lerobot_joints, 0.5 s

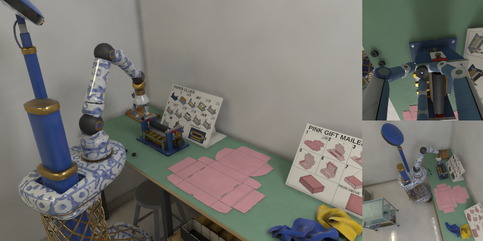R joints 0 22 6 112 -4 47 60, 476 34 150, 0 -1 -100, 62 -78 0, 32, tips 0 -24 147, 20 12 147, -21 12 146. Torso joints 519. Base. Camera -823 -1084 915, 76 49 -43, 52 -85 -6
{"j1.pos": -0.1, "j2.pos": 21.8, "j3.pos": 5.8, "j4.pos": 111.7, "j5.pos": -3.5, "j6.pos": 46.8, "j7.pos": 59.6, "grip.pos": 22, "thumb_x.pos": 0.0, "thumb_y.pos": -24.1, "thumb_z.pos": 146.5, "index_x.pos": 20.5, "index_y.pos": 11.7, "index_z.pos": 146.6, "middle_x.pos": -20.9, "middle_y.pos": 12.3, "middle_z.pos": 146.4, "t1.pos": 518.8, "forward.pos": 0.0, "left.pos": 0.0, "turn_left.pos": 0.0}

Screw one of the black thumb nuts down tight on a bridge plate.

{"j1.pos": 13.0, "j2.pos": 23.0, "j3.pos": 21.1, "j4.pos": 111.8, "j5.pos": -10.9, "j6.pos": 47.3, "j7.pos": 2.8, "grip.pos": 23, "thumb_x.pos": 0.0, "thumb_y.pos": -24.8, "thumb_z.pos": 146.3, "index_x.pos": 20.8, "index_y.pos": 11.8, "index_z.pos": 146.8, "middle_x.pos": -21.3, "middle_y.pos": 12.4, "middle_z.pos": 146.9, "t1.pos": 518.4, "forward.pos": 0.0, "left.pos": 0.0, "turn_left.pos": 0.0}
